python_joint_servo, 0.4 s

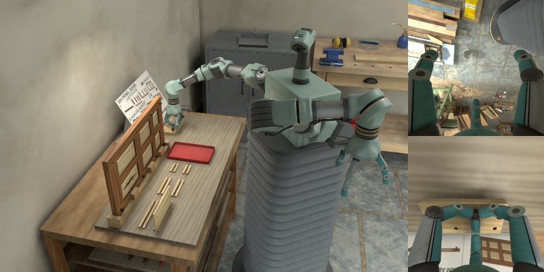R joints 52 77 -79 60 118 -75 -23, 359 -681 867, 0 0 -100, 91 42 0, 11, tips 0 -14 132, 12 7 132, -12 6 132. L joints 116 14 52 123 9 124 78, 132 487 1283, 0 0 -100, 0 -100 0, 142, tips 0 82 147, 71 -41 147, -71 -41 147. Torso joints 462. Base. Camera 846 1193 2012, -28 -80 -53, -94 35 -3
right.servo_j([0.916, 1.347, -1.378, 1.039, 2.054, -1.314, -0.410])
right.gripper.move(0.011)
right.move_thumb(0.000, -0.014, 0.132)
right.move_index(0.012, 0.007, 0.132)
right.move_middle(-0.012, 0.006, 0.132)
left.servo_j([2.019, 0.244, 0.911, 2.144, 0.152, 2.162, 1.365])
left.gripper.move(0.142)
left.move_thumb(0.000, 0.082, 0.147)
left.move_index(0.071, -0.041, 0.147)
left.move_middle(-0.071, -0.041, 0.147)
torso.move(0.462)
base.move(0.000, 0.000, 0.000)

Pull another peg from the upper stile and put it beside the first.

right.gripper.move(0.026)
right.move_thumb(0.000, -0.022, 0.132)
right.move_index(0.019, 0.010, 0.132)
right.move_middle(-0.018, 0.011, 0.132)
